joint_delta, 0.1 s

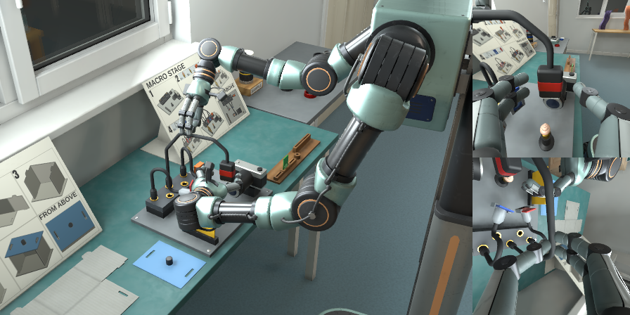R joints 39 -9 61 38 -94 -81, 609 2 975, 0 71 -71, -1 71 71, 3, tips 0 -9 145, 12 11 146, -12 11 147. L joints 13 4 62 84 -86 -17, 486 39 888, 6 -98 -19, -100 -5 -5, 62, tips 0 40 145, 12 -39 146, -12 -39 147. Torso joints 798. Base. Camera -10 1158 1744, 32 -77 -55, -93 -38 0

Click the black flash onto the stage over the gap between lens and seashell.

R498496511496494506497t500523487i500481491m500478489 L482539559534481539501t500500500i500500500m500500500 B500500500
